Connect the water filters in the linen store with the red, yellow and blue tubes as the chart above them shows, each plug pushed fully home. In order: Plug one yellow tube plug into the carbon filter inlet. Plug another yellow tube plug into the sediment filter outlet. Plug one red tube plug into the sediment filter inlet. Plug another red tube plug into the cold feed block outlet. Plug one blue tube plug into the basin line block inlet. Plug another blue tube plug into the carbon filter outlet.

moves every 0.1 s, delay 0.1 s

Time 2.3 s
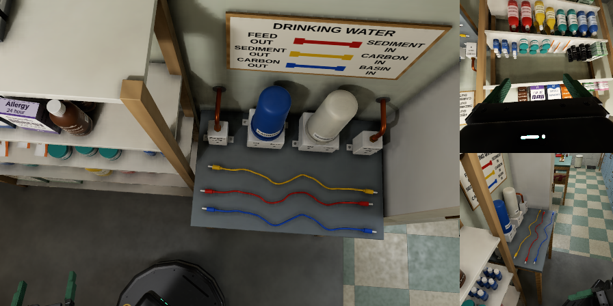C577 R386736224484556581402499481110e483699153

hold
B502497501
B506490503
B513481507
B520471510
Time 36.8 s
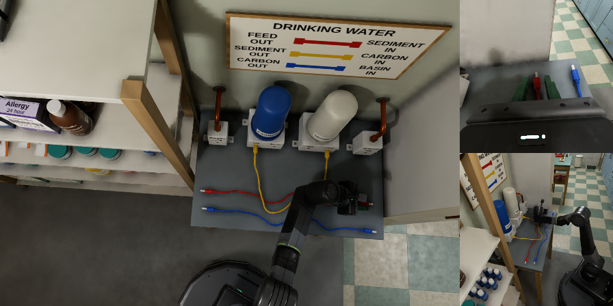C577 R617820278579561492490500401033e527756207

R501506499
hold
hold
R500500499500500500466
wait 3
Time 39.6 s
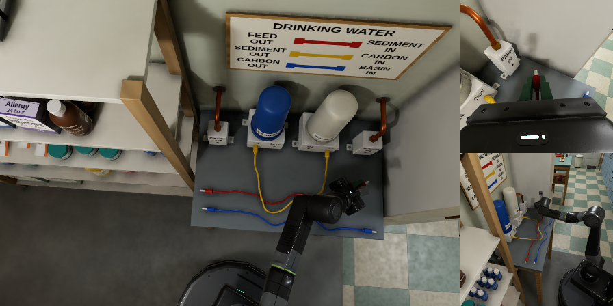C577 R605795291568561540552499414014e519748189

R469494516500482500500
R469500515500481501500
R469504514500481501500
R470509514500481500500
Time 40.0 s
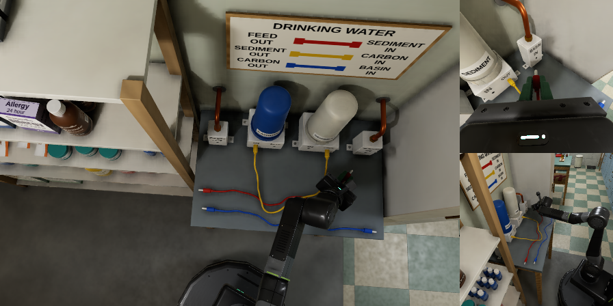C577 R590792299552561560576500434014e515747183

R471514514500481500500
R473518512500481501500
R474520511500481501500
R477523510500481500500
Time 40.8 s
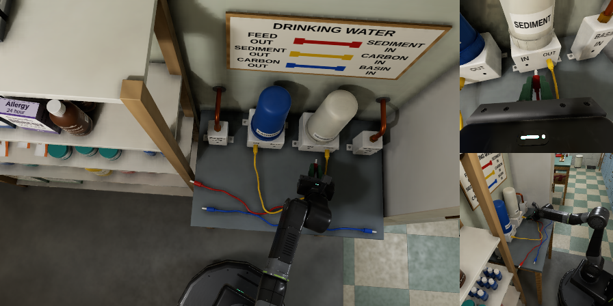C577 R570809308515561578598500481014e516747185

R493517503500494500500
R496509501
R499502499
hold
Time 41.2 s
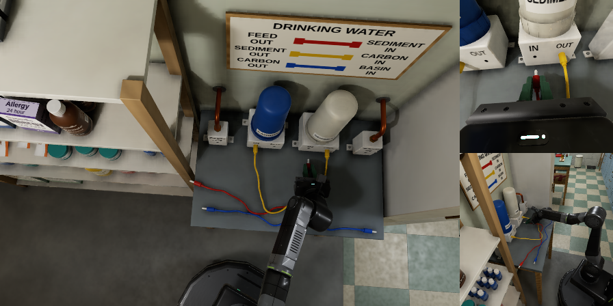C577 R567816310506561579600500493014e518748189

R500499499
R500499501
R500498507
R501498514501500501500
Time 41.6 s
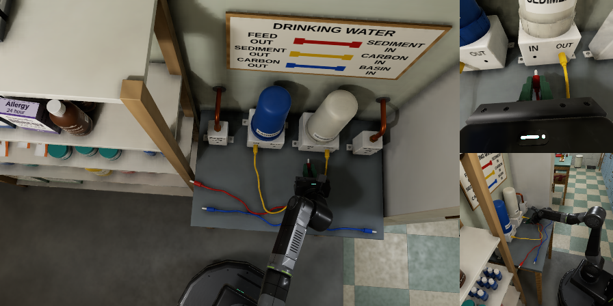C577 R567816310506561579600500493014e518748189

R501498519
R501498519501499500500
R501498516
R501498513501500500500
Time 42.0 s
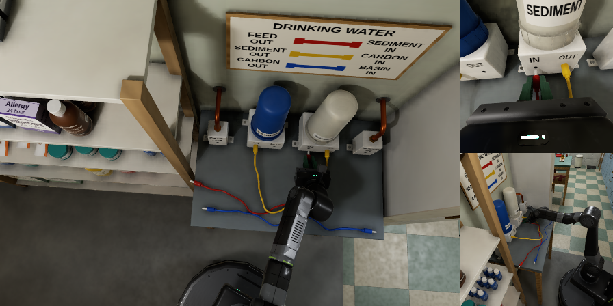C577 R568816318505560580600500493014e520750195

R500499511
R500499511
R501499511
R501499511
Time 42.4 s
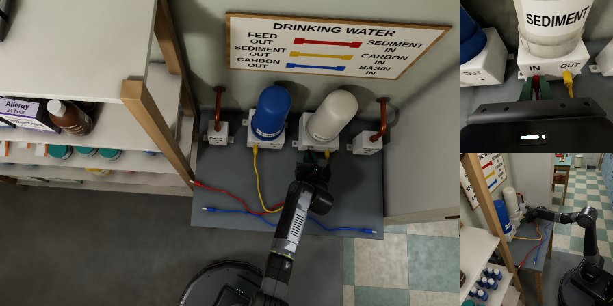C577 R568816323505561579600501493014e521752199

R501499511
R500499506
R500499502
R500499497
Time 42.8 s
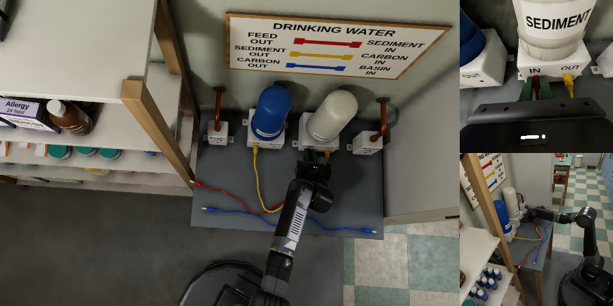C577 R568816324505561579600501493014e521752200

R500499496
hold
R499499497
hold
R499499497500500500520
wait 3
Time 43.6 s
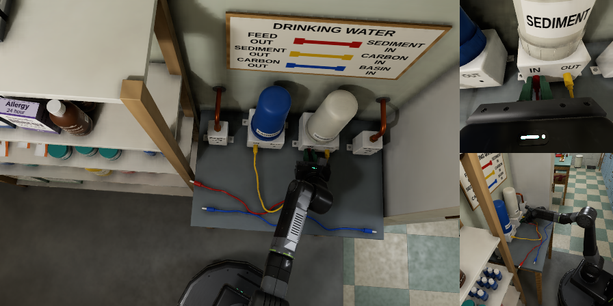C577 R568816324505560580600500493014e521752199

hold
hold
R499499499
R496492495500499500500
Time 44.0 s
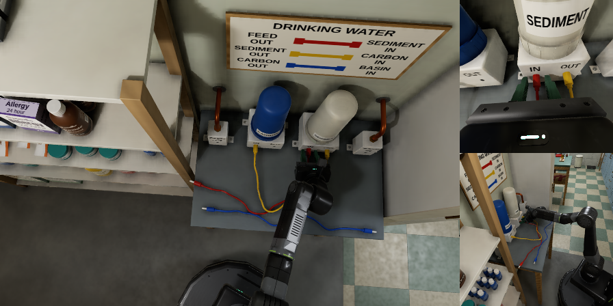C577 R568816323505560580600500493034e521752199

R490483490500496500500
R478479485500490500500
R466479483499485500500
R458483483499483500500
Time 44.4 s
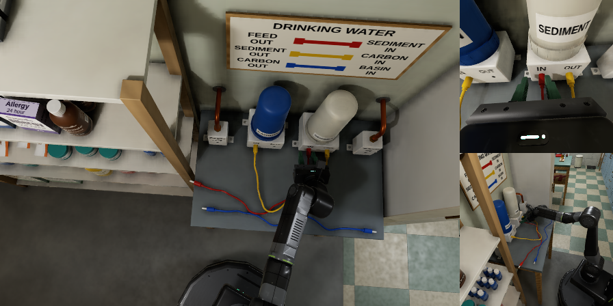C577 R563810319500560580600500500034e519750194

R453487484500482500500
R451491485500482500500
R451493485500482500500
R450495486499481500500
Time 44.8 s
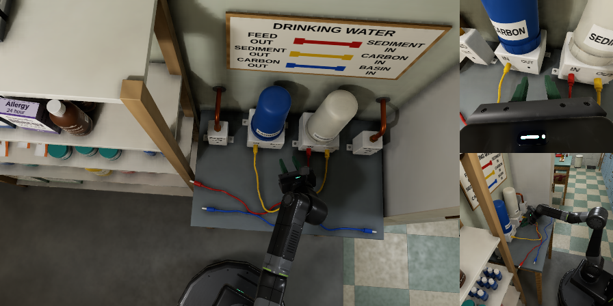C577 R544804313480560577597500526034e515747186

R450496486499481500500
R450498486499481500500
R450499486500481500500
R450501487500481500500
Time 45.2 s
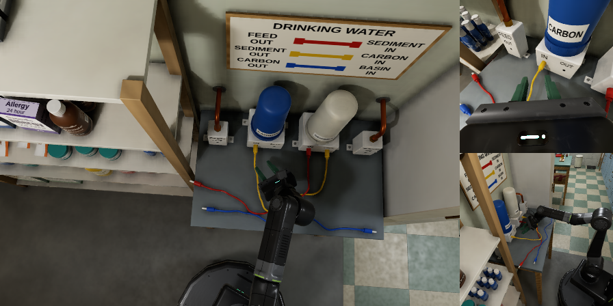C577 R520803306458561567584500554034e512746181

R451502487499482500500
R451503487499482500500
R451503487500481500500
R452505488500481500500
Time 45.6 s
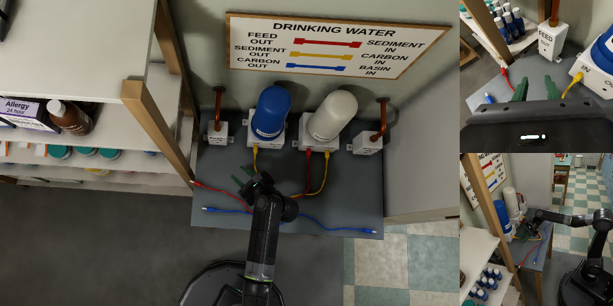C577 R501804301443562554569500572034e510746181

R453506488500482500500
R454508489500483501500
R458510490500484500500
R470511493500488500500
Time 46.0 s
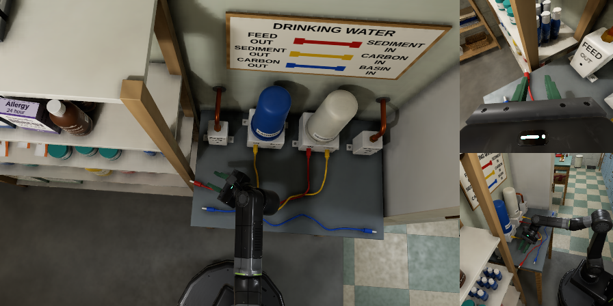C577 R478807296430562535545500589034e507747185

R482510496499492500500
R492506498
hold
hold
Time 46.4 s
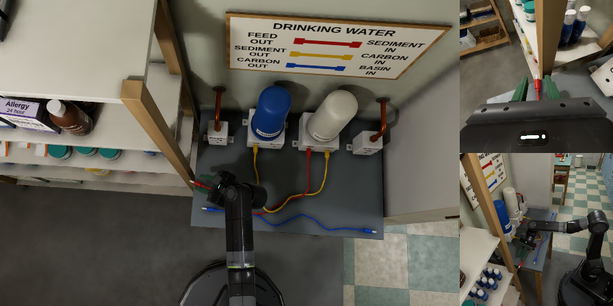C577 R471811294427562528536500593034e506747188

hold
hold
hold
R501500499
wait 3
R498507500
R496515501
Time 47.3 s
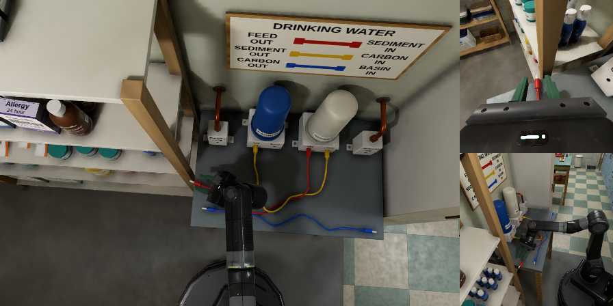C577 R471811294427562528536500593034e506747188

R494521502
R494523502501500500500
R495520501
R497514500
